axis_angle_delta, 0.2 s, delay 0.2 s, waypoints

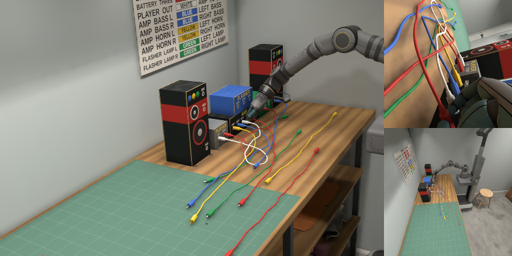R 645 59 29, 43 15 -89, 2 99 17, 1, tips 16 29 89, 15 48 91, 6 38 53. Base. Camera -145 1584 664, 54 -77 -35, -83 -55 -7

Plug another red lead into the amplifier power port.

position: 1.0 -0.2 0.1; rotation: -0.23 -0.53 -0.81 0.3; gripper: 0.0; thumb: 0.0 1.4 -0.6; index: 0.3 -1.4 -0.9; middle: 0.0 0.0 0.0
base: 0.0 0.0 -0.1
